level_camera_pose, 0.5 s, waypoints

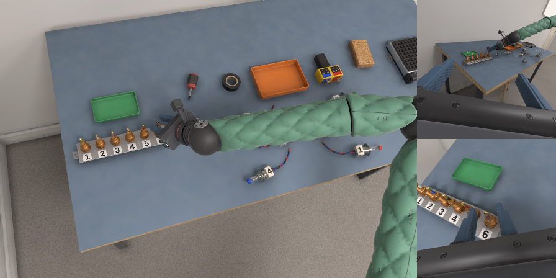R -37 919 435, -60 65 47, 62 0 79, 34. L -355 753 -84, 45 7 89, 89 5 -45, 110. Camera 998, 11 91 39, 99 -12 0
R491730359440565547562500579034 L411688229545507589589505455110

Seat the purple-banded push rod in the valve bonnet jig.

R496712352440565547562500579069 L411688229545507589589506455110
